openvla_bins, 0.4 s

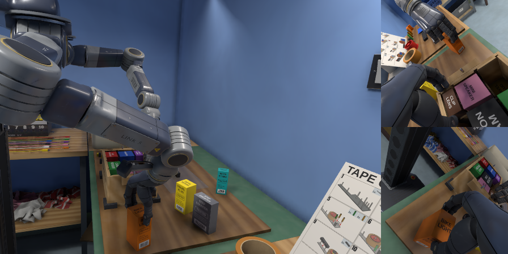R -131 220 651, -7 97 22, -64 -21 74, 53, tips 15 12 124, 24 80 125, 6 80 125, -10 40 66, -21 39 60. L -144 132 876, -9 98 20, -37 -22 90, 53, tips 14 -9 124, 24 -78 125, 7 -77 125, -10 -43 56, -22 -42 51. Base. Camera 462, 8 -97 -22

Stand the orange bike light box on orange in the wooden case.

128 128 128 128 128 128 98 129 135 127 127 127 128 128 127 127 128 128 126 128 128 125 128 128 128 128 128 128 159 129 126 129 128 125 129 127 123 128 128 130 135 127 129 132 128 128 128
